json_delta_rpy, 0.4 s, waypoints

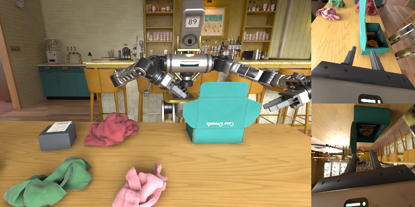R 473 -99 226, -8 80 -60, -95 -24 -19, 36. L 512 278 180, -11 -86 -50, -98 18 -10, 42. Base. Camera 1204 -211 402, -96 0 -28, 0 100 0

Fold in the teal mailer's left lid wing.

{"right": {"position": {"x": 37.8, "y": 15.1, "z": 25.6}, "rotation": {"roll": 12.4, "pitch": 15.0, "yaw": -9.4}}, "left": {"position": {"x": 31.2, "y": 3.1, "z": 4.0}, "rotation": {"roll": -6.7, "pitch": 7.9, "yaw": 10.6}}}
